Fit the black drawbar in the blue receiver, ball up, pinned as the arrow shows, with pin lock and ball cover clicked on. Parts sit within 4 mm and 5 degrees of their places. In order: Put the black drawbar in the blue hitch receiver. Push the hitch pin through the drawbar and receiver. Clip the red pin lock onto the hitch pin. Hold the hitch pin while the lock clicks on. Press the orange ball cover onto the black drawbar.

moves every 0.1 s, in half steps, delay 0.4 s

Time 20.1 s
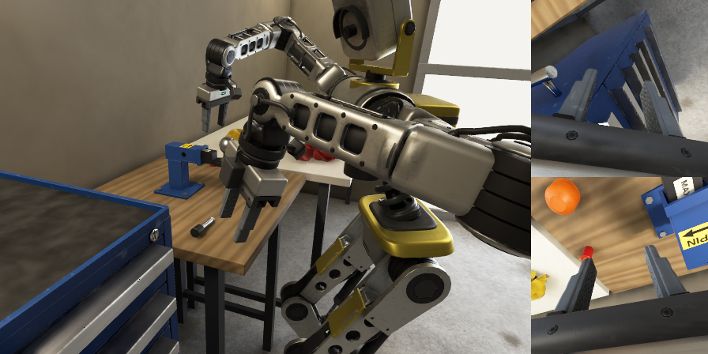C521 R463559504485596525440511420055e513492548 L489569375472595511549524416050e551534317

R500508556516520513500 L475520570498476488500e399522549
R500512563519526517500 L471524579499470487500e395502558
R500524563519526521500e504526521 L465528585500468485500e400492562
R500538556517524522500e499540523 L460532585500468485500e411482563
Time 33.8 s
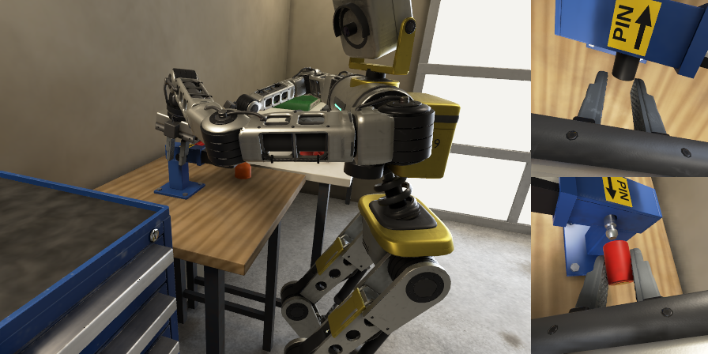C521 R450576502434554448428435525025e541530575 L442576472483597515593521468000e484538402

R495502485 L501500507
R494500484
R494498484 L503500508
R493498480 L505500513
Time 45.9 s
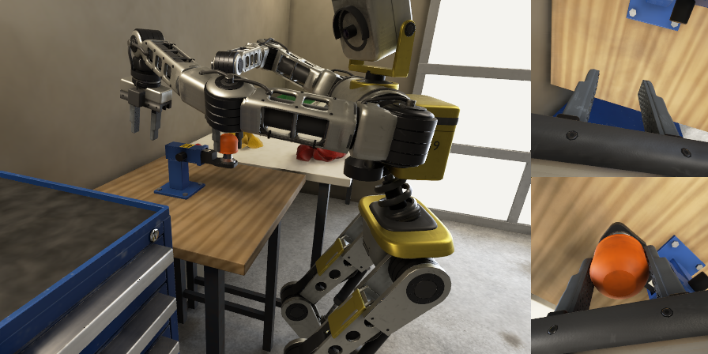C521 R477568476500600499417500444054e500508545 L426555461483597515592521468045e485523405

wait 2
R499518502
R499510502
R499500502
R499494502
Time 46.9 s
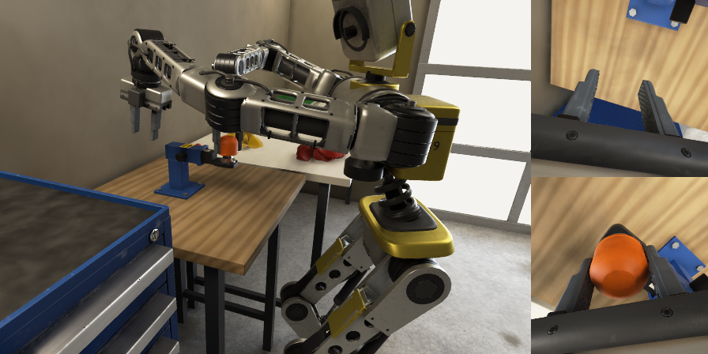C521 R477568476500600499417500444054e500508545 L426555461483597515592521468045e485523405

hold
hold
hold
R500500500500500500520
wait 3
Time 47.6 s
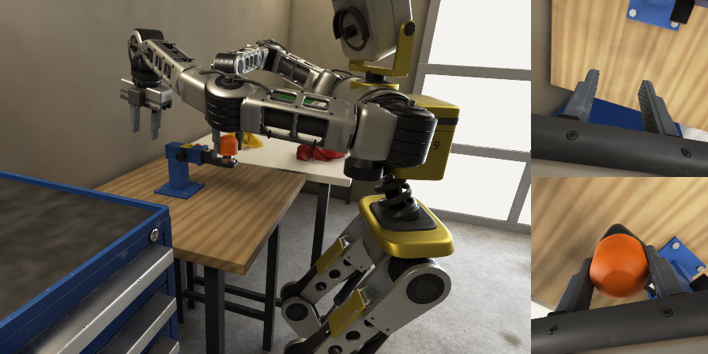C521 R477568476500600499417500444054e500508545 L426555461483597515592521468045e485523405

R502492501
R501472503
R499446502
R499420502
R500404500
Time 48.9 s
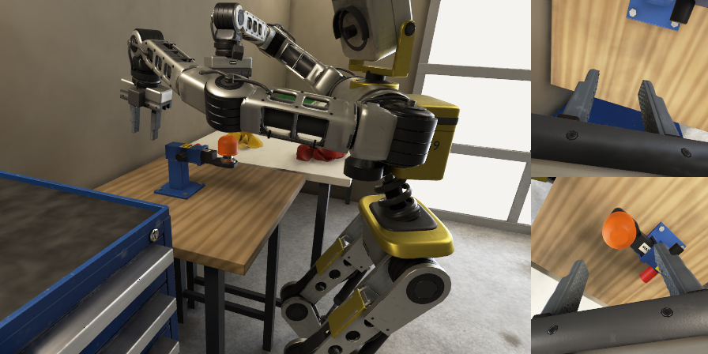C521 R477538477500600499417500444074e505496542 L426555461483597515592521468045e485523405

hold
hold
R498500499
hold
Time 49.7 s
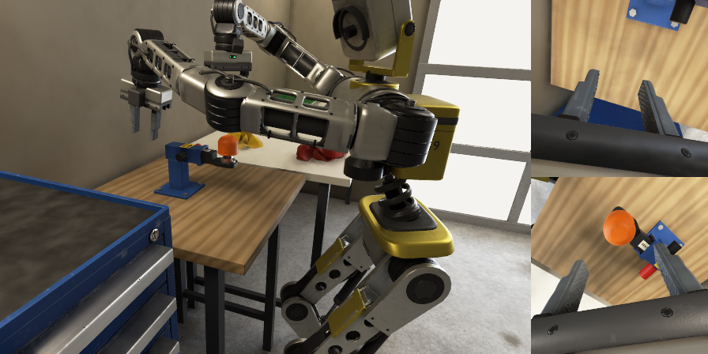C521 R477536477500600499417500444074e505496542 L426555461483597515592521468045e485523405

hold
hold
hold
hold
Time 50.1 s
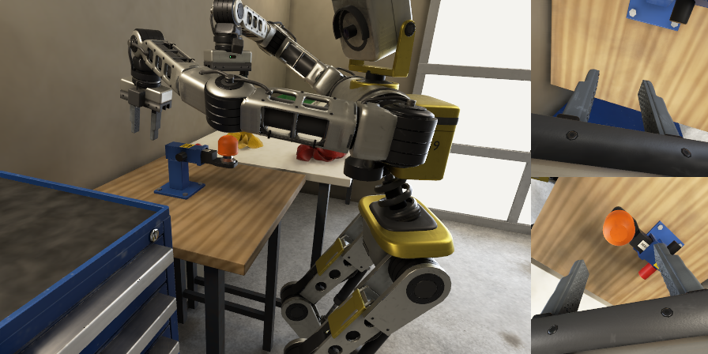C521 R477537477500600499417500444074e505496542 L426555461483597515592521468045e485523405

done
